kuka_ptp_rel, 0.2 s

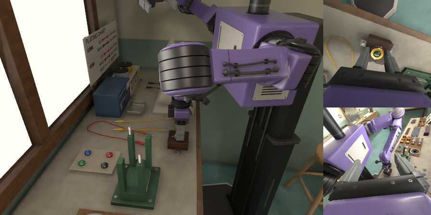R joints 128 77 75 117 144 94 -93, 333 -152 1268, -36 87 -35, 93 36 -6, 94. L joints 100 23 58 130 58 74 -100, 285 48 855, 0 0 -100, 11 99 0, 44. Torso joints 773. Base. Camera 431 726 1377, -10 -85 -51, -99 11 1

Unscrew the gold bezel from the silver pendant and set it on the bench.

R: PTP_REL {A1 0.08, A2 -0.13, A3 0.07, A4 -0.07, A5 0.08, A6 -0.03, A7 0.14}
L: PTP_REL {A1 3.18, A2 -1.53, A3 -2.27, A4 0.52, A5 2.28, A6 -3.81, A7 -21.67}
SET_torso({t1 -1.0})
